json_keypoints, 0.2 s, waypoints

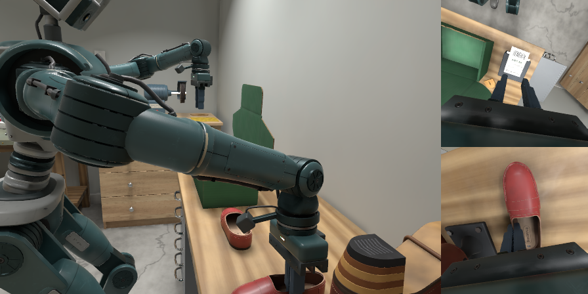R 436 -511 24, -1 -14 -99, 8 99 -14, 1. L 465 226 258, 0 0 -100, 0 100 0, 30. Base. Camera 176 -849 387, 32 91 -25, 95 -32 3
{"right": {"points": [437.4, -494.9, 142.6, 434.7, -521.6, 25.2, 436.5, -500.7, 22.3]}, "left": {"points": [465.0, 225.7, 377.5, 464.8, 251.1, 257.6, 464.7, 200.8, 257.5]}, "base": [0.0, 0.0, 0.000]}

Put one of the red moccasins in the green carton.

{"right": {"points": [437.8, -494.9, 139.2, 434.7, -522.5, 22.1, 436.4, -502.8, 19.1]}, "left": {"points": [465.5, 225.1, 377.5, 465.3, 250.6, 257.5, 465.2, 200.2, 257.4]}, "base": [-0.1, 0.1, 0.000]}
